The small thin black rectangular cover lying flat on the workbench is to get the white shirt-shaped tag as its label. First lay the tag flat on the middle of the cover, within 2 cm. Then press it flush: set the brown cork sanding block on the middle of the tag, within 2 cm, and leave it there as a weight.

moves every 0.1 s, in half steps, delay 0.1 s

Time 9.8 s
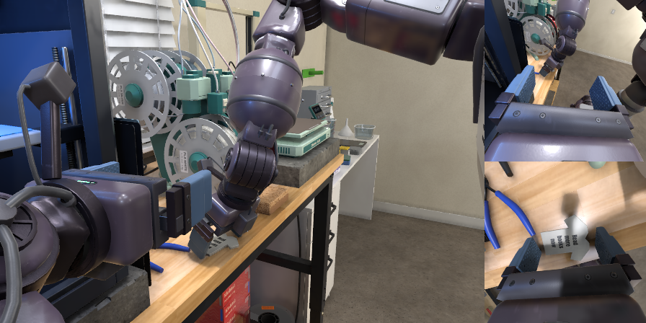C516 R486586406464589528562500579094e527475439 L479532334532507595595498468094e514563228

hold
hold
hold
hold
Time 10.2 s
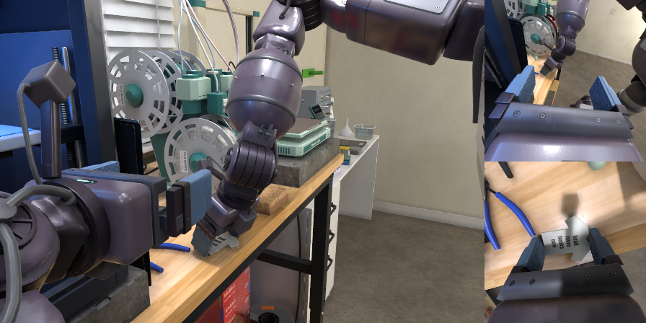C516 R485586406464589528562500579075e527475439 L479532334532507595595498468094e514563228

hold
R500498500
R498488500
R496476501
R494466501
R493464504e510468500
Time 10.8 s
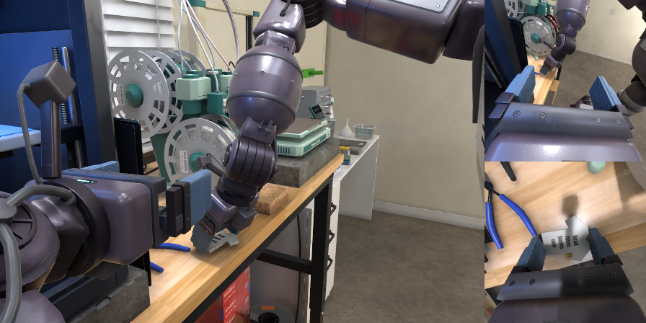C516 R485584406464589528562500579075e527473439 L479532334532507595595498468094e514563228

R495474503e508474500
Re504488501
hold
hold
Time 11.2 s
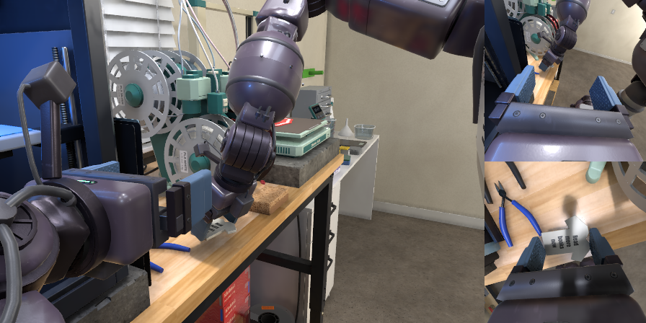C516 R484579407464589528562500579075e529469439 L479532334532507595595498468094e514563228

R478498501500502500500
R449496502500506500500
R415492505500510500500e483510475
R396492511500514500500e477520470
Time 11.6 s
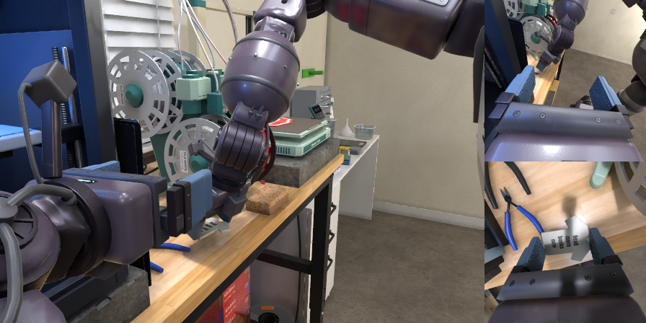C516 R480578407465589529563500578075e528470438 L479532334532507595595498468094e514563228

R385490518498514500500e475530470
R387492526498514502500
R389494535500512502500
R393498545500510502500
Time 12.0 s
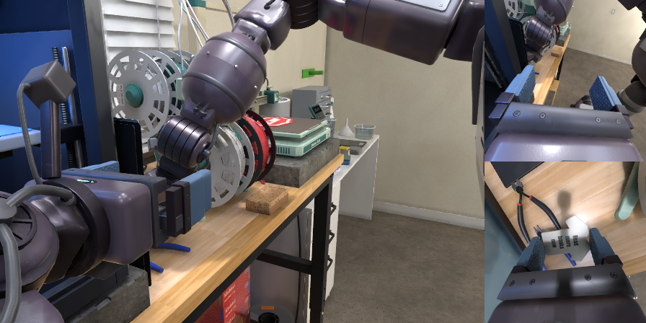C516 R455577411468589532571500570075e522479431 L479532334532507595595498468094e513563228

R394500553500506500500
R398500558
R411504553
R424508546
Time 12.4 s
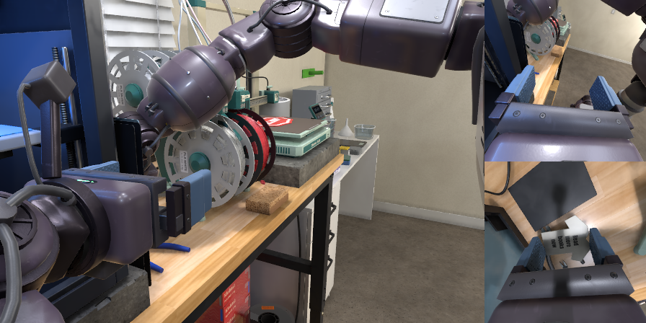C516 R433576421470589533574500567075e519494427 L479532334532507595595498468094e513563228

R437516540
R451532531
R470544521
R486540511
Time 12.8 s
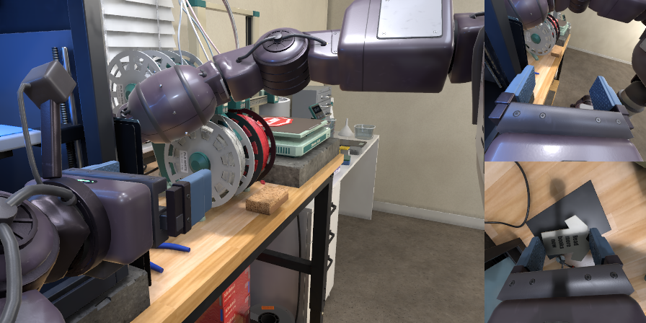C516 R422581428470590533574500567075e517511417 L479532334532507595595498468094e513563228

R497524505
R500512500
hold
hold
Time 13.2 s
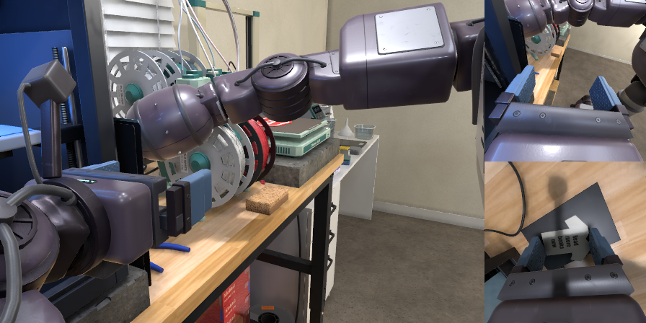C516 R420585429469589533574500568075e517516414 L479532334532507595595498468094e513563228

hold
hold
R500502502500500500517
hold
hold
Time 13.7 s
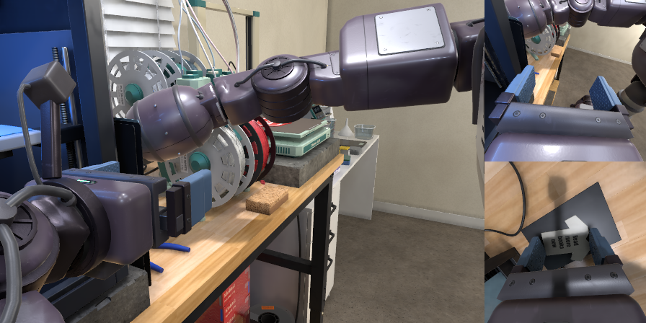C516 R420585429469589534574500568076e517516414 L479532334532507595595498468094e513563228

hold
hold
R502494498
R505486495
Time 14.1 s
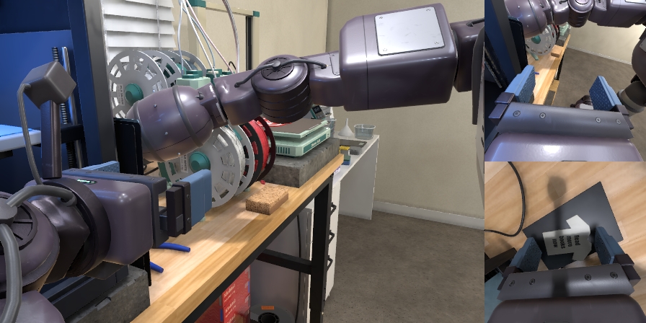C516 R421585429470589534574499568092e517515415 L479532334532507595595498468094e513563228

R516470487
R528458476
R535452470
R535460470
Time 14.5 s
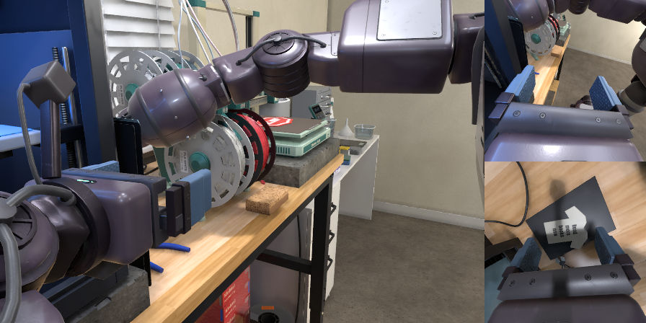C516 R425578425469589534574500568092e517501423 L479532334532507595595498468094e513563228

R528472476
R516488489
R505496497
hold
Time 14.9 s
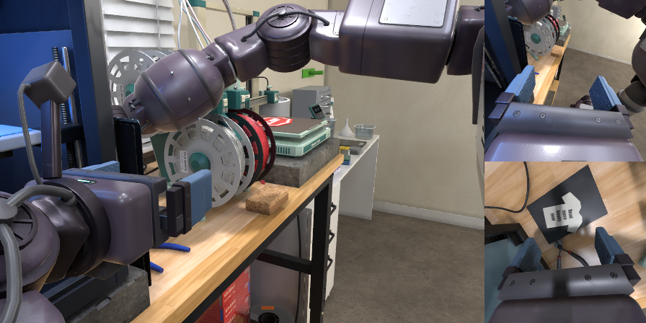C516 R429574422469589534574500568092e518494426 L479532334532507595595498468094e513563228

hold
R520494490498502502500e506472507
R544490477495504503500e512446518
R570480463489500504500e524424538
R590480453483496506500
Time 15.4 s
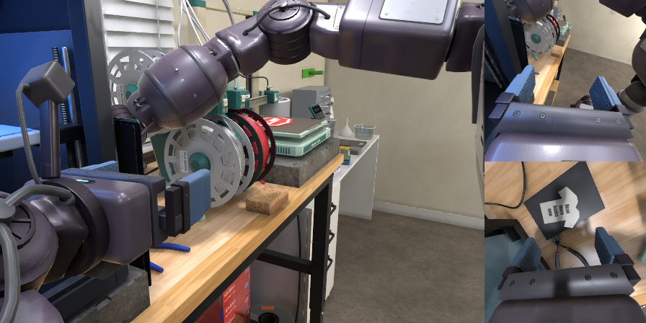C516 R433573420468589533575502567092e520488428 L479532334532507595595498468094e514563228

R600474449475490507500
R603474444471486506489
R601474444466484505500
R598476443464482505478e554464564
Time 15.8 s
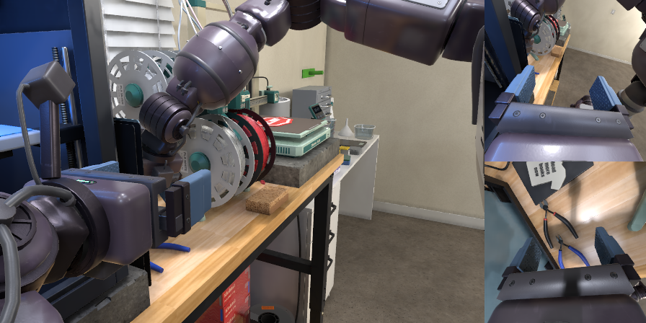C516 R455568408462592514569518570092e530471443 L480532334532507595595498468094e513563228

R595476448462480504500e556474564
R593476448462480502476e556484562
R592478450463480498500e553496560
R592480452462480496488e553502556
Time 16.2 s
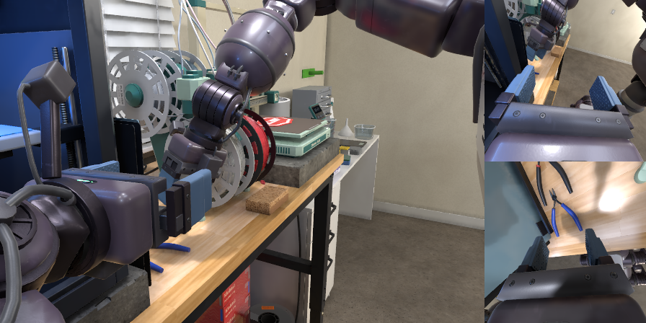C516 R475563398460591485559538571060e541467455 L480532334532507595595498468094e514563228

R595482458462480494500e554504554
R600480459462482494487e556504552
R607484465463482489500e558508551
R611488475465484487490
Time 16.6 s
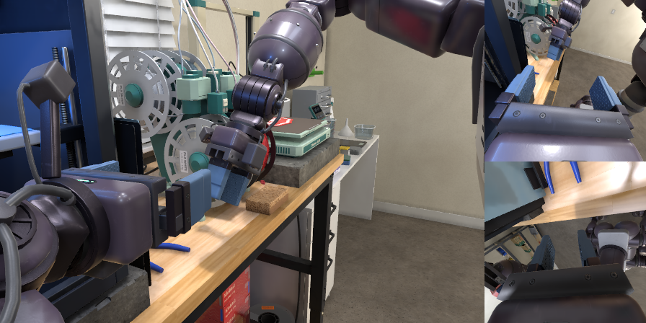C516 R495559389468585457552553566035e553468466 L480532334532507595595498468094e514563228

R608496500464488485500
R603502526465492487492
R584506548465500491500
R561508559468510494494
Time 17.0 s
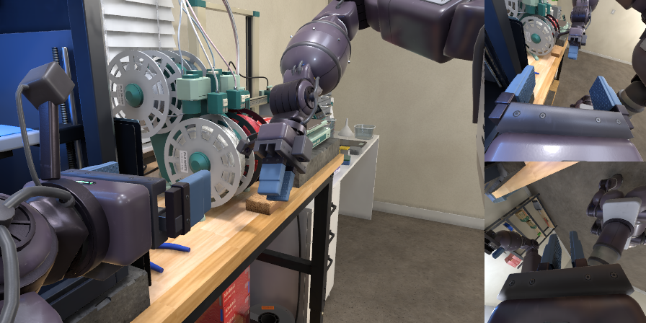C516 R516558391480574436554563556017e574481482 L479532334532507595595498468094e514563228

R539510561473522497500
R529512559477530499496
R520510557482536502500
R516510558484538503495
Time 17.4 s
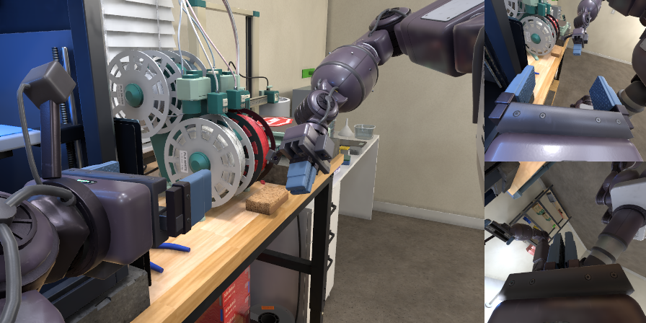C516 R524559402472563428561570537004e592490489 L479532334532507595595498468094e514563228

R514508556486538503500
R514510558488540502500
R512510559491540506500
R511512561493540506500
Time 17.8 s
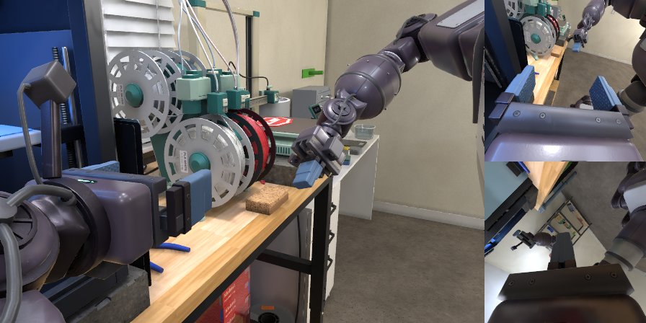C516 R527562415449555434567574509000e614493490 L479532334532507595595498468094e514563228

R511512563499540504500
R509512563503540504500
R507512562506540501500
R509514563509540496500e505456493
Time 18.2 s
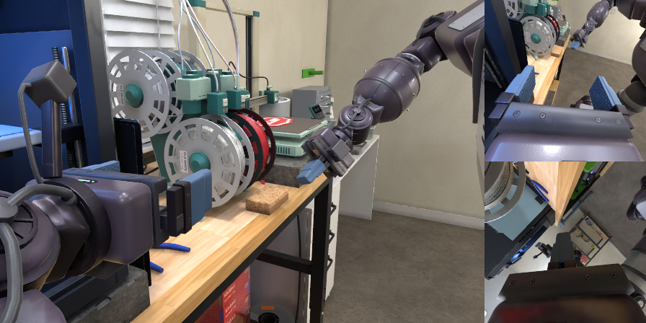C516 R529564426432552448565576492000e621491489 L479532334532507595595498468094e514563228

R510514567513540495500e505464493
R510518567515538495500e503474495
R506516570518538496500e497478496
R503518573518536496500
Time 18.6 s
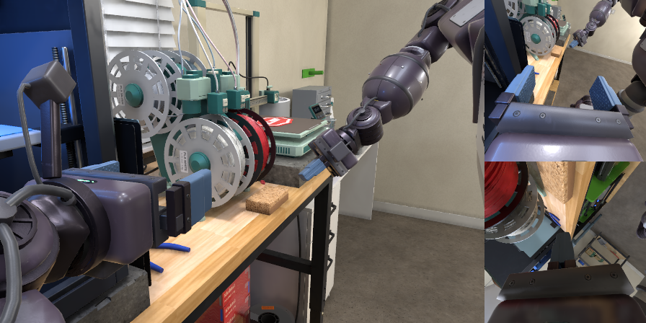C516 R531567442422558477562576480000e622482488 L480532334532507595595498468094e514563228

R499518574520536496500
R496520578520536498500
R486522582520536498500
R479526588520536498500
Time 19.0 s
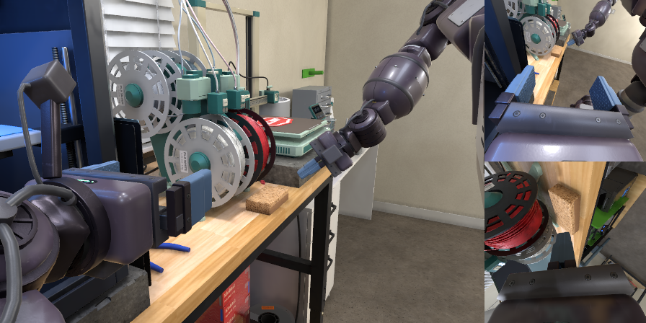C516 R531571457420560505557578475000e619483488 L479532334532507595595498468094e513563228

R475524577516530497500
R480518561512522498500e462506502
R487510535506512499500
hold
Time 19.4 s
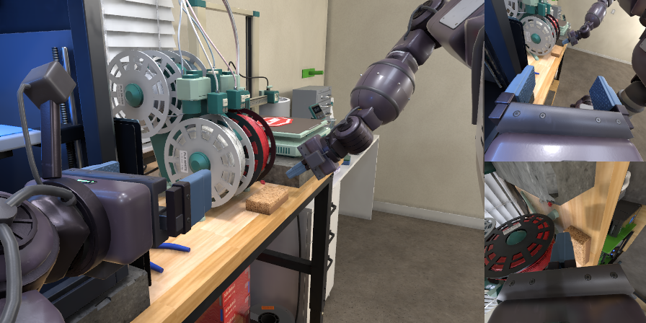C516 R526575472424560526554580473000e612484489 L479532334532507595595498468094e514563228

hold
hold
R496508509
R489520517
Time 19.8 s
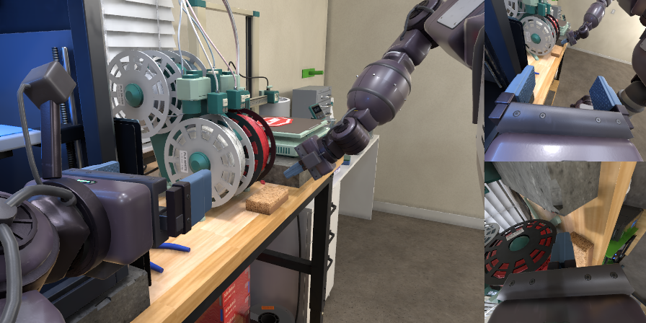C516 R525576473425560527553580472000e612484489 L479532334532507595595498468094e514563228

R479536519500502500500
R472542514
R468534494
R470520474
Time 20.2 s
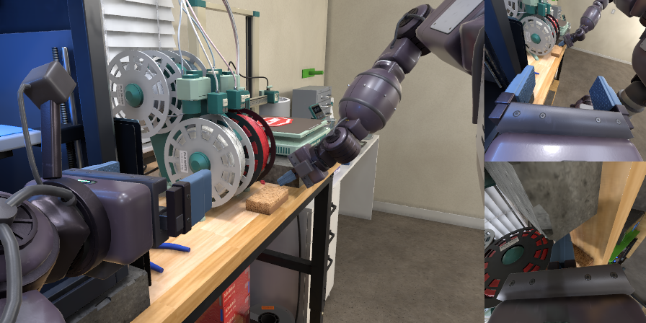C516 R521583476425560528553580472000e607488490 L479532334532507595595498468094e514563228

R470508455e449512498
R471504447e446510497
R469500441e446510495
R469500439e445516493
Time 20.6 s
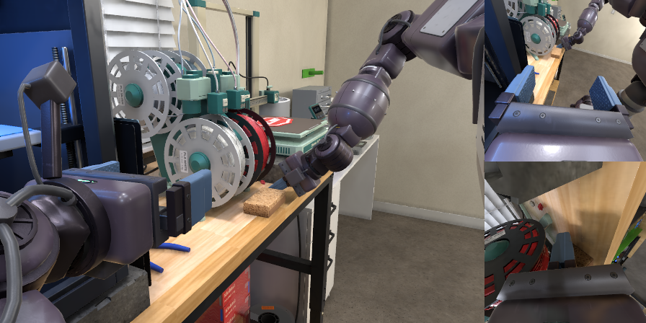C516 R514584465425560528553580472000e594492489 L479532334532507595595498468094e514563228

R469498439e443512491
R471502437e438514488
R471500437
R472500436
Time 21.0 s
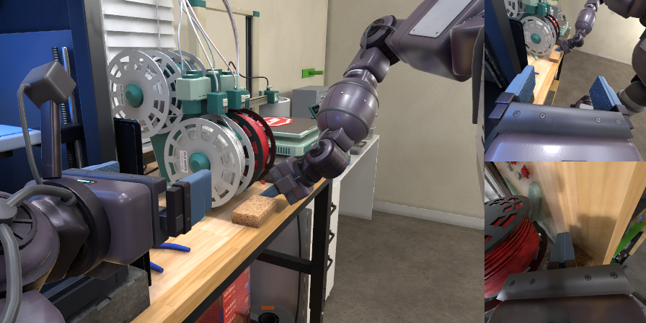C516 R508584452425560528553580472000e582495487 L479532334532507595595498468094e514563228

R473500438
R471500439
R469500441e440514478
R473500446e444512477
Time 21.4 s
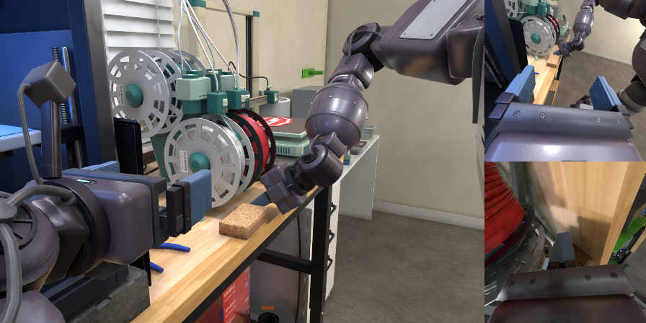C516 R503584440425560528553580472000e571499483 L479532334532507595595498468094e514563228

R479500459e459510482
R488500474e475508489
R494500489
R497500496
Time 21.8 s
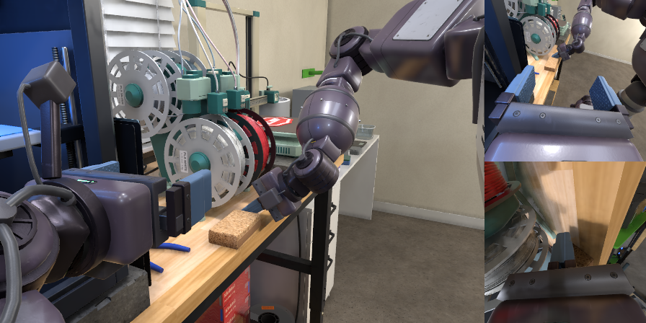C516 R500584434425560528553580472000e564501480 L479532334532507595595498468094e514563228

hold
hold
R506490501
R515478501502500498500
R522462497502502491500
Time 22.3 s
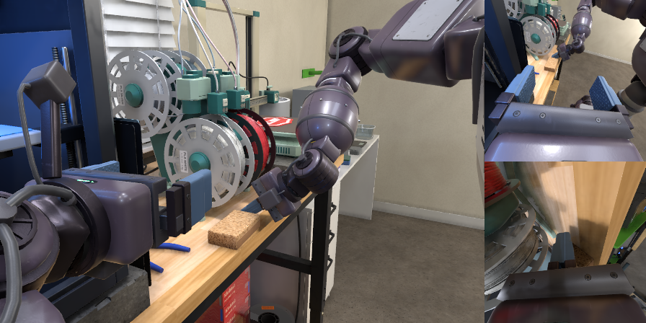C516 R500584434425560528553580472000e565500480 L479532334532507595595498468094e514563228

R527456492503504483510
R524456477503508473509
R517464464505510466528e453440471
R510470451507510464500
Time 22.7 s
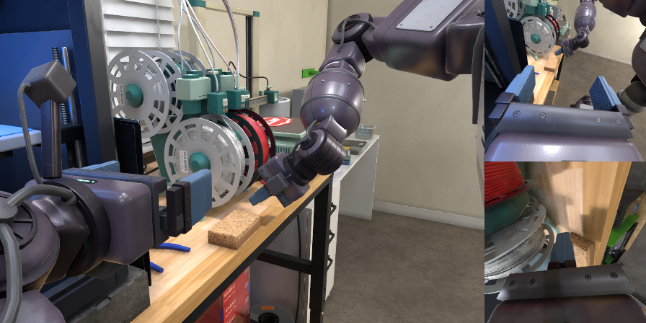C516 R505575432433567531561574471000e565492480 L479532334532507595595498468094e514563228

R505476446506510462538
R502482442504510462500
R498484443502508463540
R494486442502508463540
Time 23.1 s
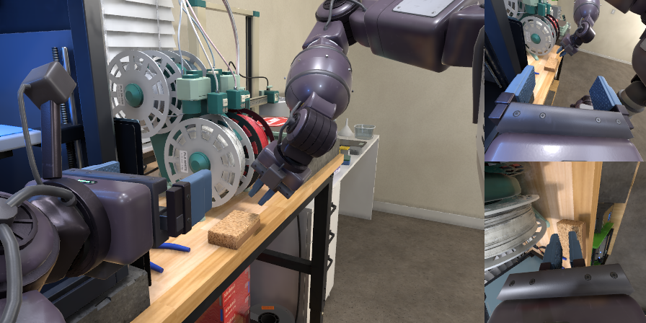C516 R506570420457582539577555469029e549481467 L479532334532507595595498468094e514563228

R490488443502508463540
R481494447503508465540
R472498455502510463540e447494444
R461504467501510463540e452504445
